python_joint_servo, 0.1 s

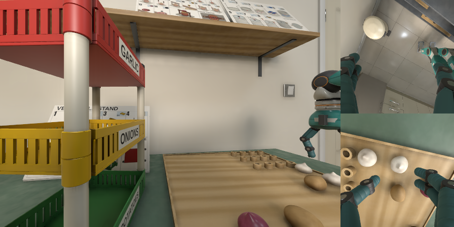R joints 121 132 -122 87 -82 82 -10, 214 -696 953, -1 -1 -100, -97 25 0, 61, tips 0 -40 145, 12 38 147, -12 39 146. L joints 99 134 -74 115 -66 101 -84, 234 522 1116, 0 0 -100, 0 -100 0, 126, tips 0 75 145, 12 -74 147, -12 -74 147. Torso joints 467. Base. Head -36 0. Camera 180 -53 1089, 81 -59 0, -59 -81 0
right.servo_j([2.116, 2.310, -2.136, 1.513, -1.436, 1.427, -0.175])
right.gripper.move(0.061)
right.move_thumb(0.000, -0.040, 0.145)
right.move_index(0.012, 0.038, 0.147)
right.move_middle(-0.012, 0.039, 0.146)
left.servo_j([1.733, 2.342, -1.285, 2.009, -1.147, 1.761, -1.464])
left.gripper.move(0.126)
left.move_thumb(0.000, 0.075, 0.145)
left.move_index(0.012, -0.074, 0.147)
left.move_middle(-0.012, -0.074, 0.147)
torso.move(0.467)
base.move(0.000, 0.000, 0.000)
head.move(-0.630, 0.000)

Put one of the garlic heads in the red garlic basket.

right.servo_j([2.122, 2.310, -2.165, 1.508, -1.434, 1.404, 0.027])
left.servo_j([1.735, 2.343, -1.283, 2.009, -1.146, 1.763, -1.464])
